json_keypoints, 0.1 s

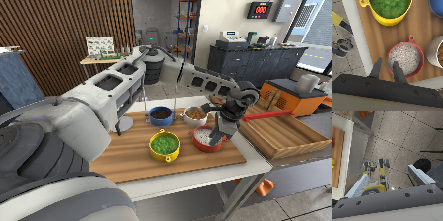R 313 -255 386, 0 0 -100, 0 -100 0, 110. L 471 171 100, -11 20 -97, 88 48 0, 31. Base. Head 44 35. Camera 103 62 473, 59 57 -57, 70 -71 0
{"right": {"points": [313.2, -254.7, 505.8, 313.2, -189.7, 385.8, 313.2, -319.7, 385.8]}, "left": {"points": [484.5, 147.2, 216.5, 493.0, 183.5, 99.7, 448.8, 159.2, 99.8]}, "base": [0.0, 0.0, 0.000], "head": [0.775, 0.610]}

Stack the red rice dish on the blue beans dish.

{"left": {"points": [483.8, 148.0, 212.5, 492.3, 184.3, 95.7, 448.1, 159.9, 95.8]}, "base": [-0.1, -0.1, 0.000], "head": [0.773, 0.610]}
